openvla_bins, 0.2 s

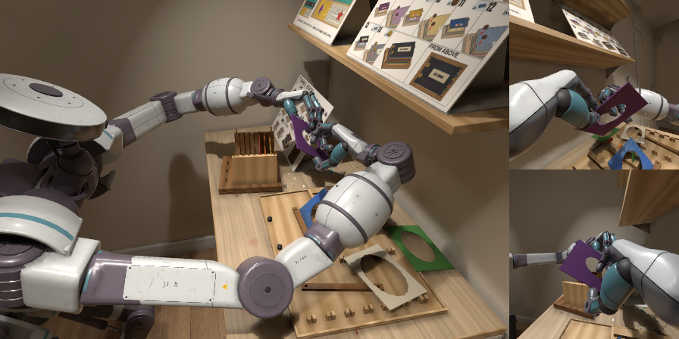R 175 -53 996, -70 33 63, -7 -91 40, 25, tips 24 26 133, 25 90 135, 9 54 92. L 177 -138 1049, 34 89 -31, -68 46 56, 0, tips 22 -47 153, 30 -66 154, 6 -65 154. Base. Camera 746, -5 -84 -54

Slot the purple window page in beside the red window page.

138 124 119 127 129 127 55 128 128 128 128 129 129 128 128 128 128 128 128 129 127 128 0 128 128 128 128 128 128 128 128 128 128 128 128
